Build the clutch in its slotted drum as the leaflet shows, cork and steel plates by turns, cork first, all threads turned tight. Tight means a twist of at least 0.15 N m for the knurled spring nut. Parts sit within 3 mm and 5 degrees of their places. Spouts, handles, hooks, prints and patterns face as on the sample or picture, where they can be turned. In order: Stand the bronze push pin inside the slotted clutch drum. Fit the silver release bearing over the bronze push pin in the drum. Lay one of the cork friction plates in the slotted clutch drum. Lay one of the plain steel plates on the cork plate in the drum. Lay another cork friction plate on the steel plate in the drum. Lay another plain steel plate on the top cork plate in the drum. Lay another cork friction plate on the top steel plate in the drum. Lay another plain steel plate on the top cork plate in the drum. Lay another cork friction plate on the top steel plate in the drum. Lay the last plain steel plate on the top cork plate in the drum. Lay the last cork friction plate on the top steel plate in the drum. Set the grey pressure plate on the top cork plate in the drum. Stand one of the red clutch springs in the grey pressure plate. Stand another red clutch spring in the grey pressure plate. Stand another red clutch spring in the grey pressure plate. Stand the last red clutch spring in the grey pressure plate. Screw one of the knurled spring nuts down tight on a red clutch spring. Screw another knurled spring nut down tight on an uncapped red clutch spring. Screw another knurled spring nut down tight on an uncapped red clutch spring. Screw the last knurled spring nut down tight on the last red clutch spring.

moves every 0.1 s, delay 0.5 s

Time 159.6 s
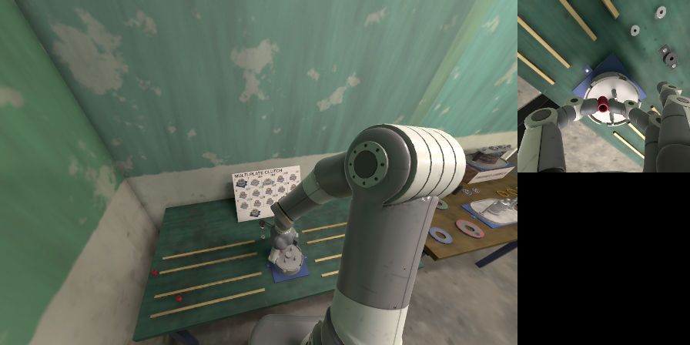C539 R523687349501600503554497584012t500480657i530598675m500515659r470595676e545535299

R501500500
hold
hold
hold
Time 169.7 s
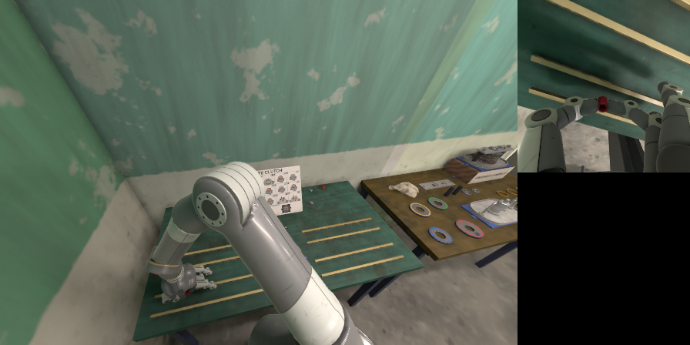C539 R429704315500600501586500551012t500480657i530598675m500515660r470598675e487555306

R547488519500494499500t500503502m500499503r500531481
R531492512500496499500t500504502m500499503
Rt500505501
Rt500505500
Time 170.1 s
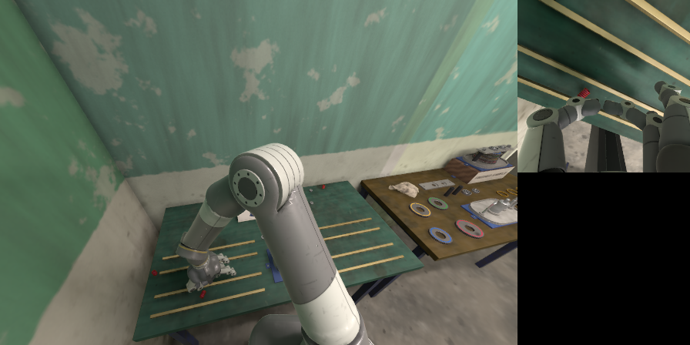C539 R450698324500600501580499560002t500483656i530594676m500509657r470594676e503547308

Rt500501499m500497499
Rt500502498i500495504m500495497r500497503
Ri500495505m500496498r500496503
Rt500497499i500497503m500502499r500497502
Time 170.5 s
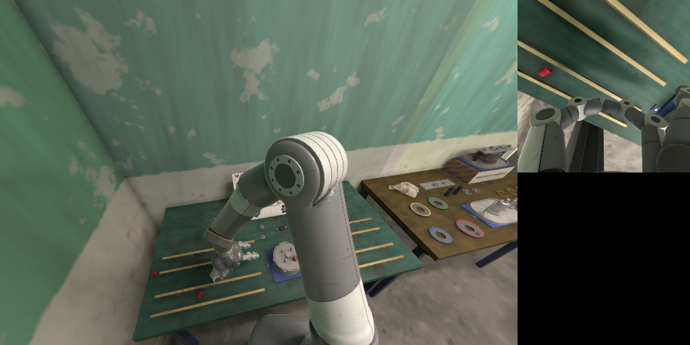C539 R468693331500600502575499566000t500486658i530622659m500508660r470623659e516541306

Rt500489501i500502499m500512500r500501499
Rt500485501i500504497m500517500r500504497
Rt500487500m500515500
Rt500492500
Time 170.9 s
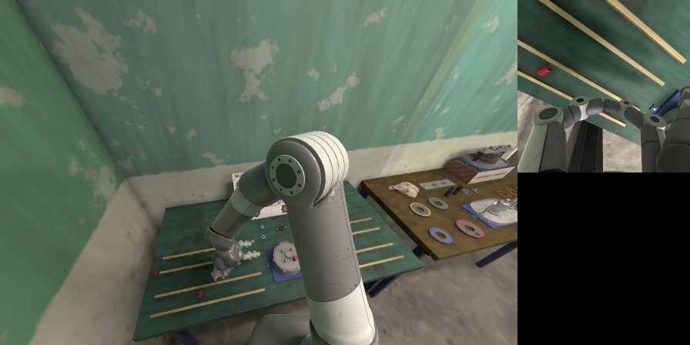C539 R468693331501600502575498566000t500488658i530622659m500507660r470623658e516541306

hold
Rt500499500
hold
hold
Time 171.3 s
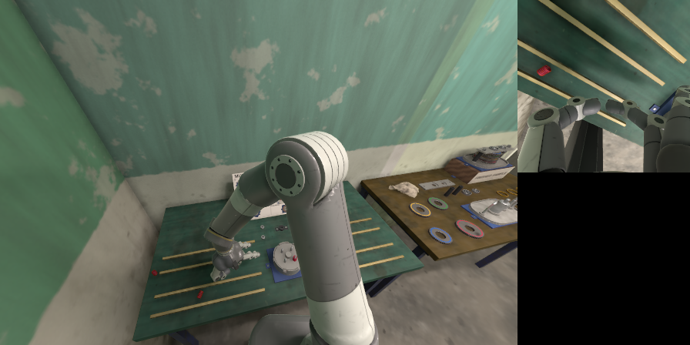C539 R468693331501600502575498566013t500480658i530622659m500516660r470623658e516541306

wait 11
R500500499
hold
hold
R500500500500499500500
R498500499500495500500
R495501497500489500500
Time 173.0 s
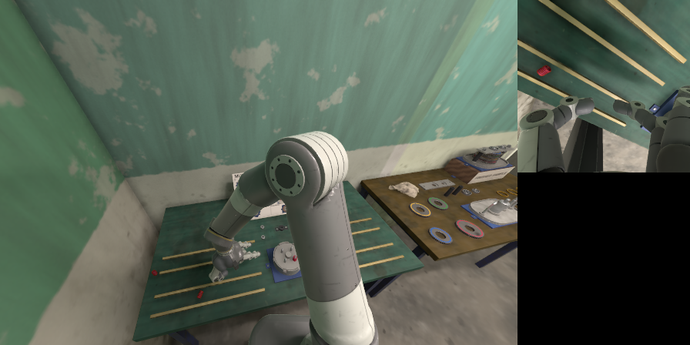C539 R468693331501600502575498566029t500473658i530623658m500525660r470625657e516541306

R492503495500483500500
R489504494499477500500
R487504493499474500500
R487503493500473500500
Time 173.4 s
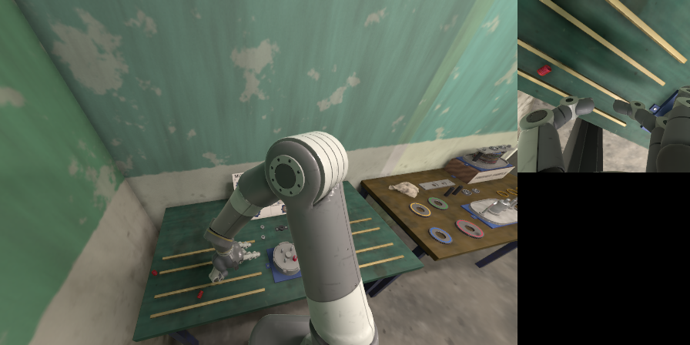C539 R468693331501600502575498567029t500473658i530623658m500525660r470625657e516541306

R487504493500472500500
R486504493499472500500
R487504493499473500500
R487504493500473500500e498508510
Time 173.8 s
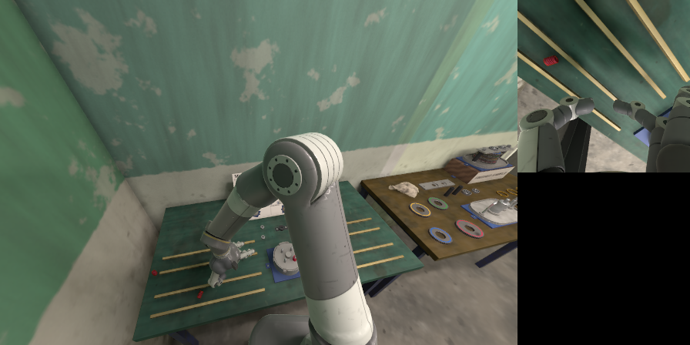C539 R465694329501600501556499583029t500473658i530623658m500525660r470625657e515543308

R487504492500473500500
R487504493500473500500
R486504493499473500500
R487504493499473500500
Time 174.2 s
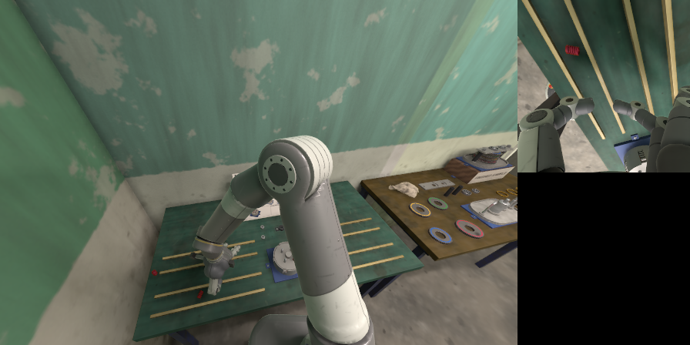C539 R459696326501600501516499599029t500473658i530623658m500525660r470625657e513546312

R487503493500472500500
R487503492500472500500
R487504492500473500500
R487504493500473501500
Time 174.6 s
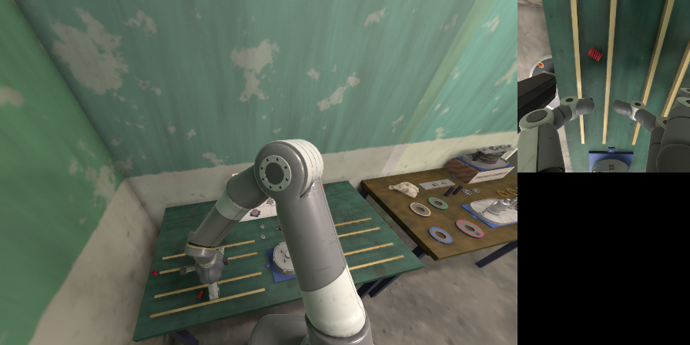C539 R453698323501600501474499597029t500473658i530623658m500525660r470625657e511549316

R487504493499473500500
R487504493499473500500e495512511
R487504493500474500500e495511509
R489503494500477500500
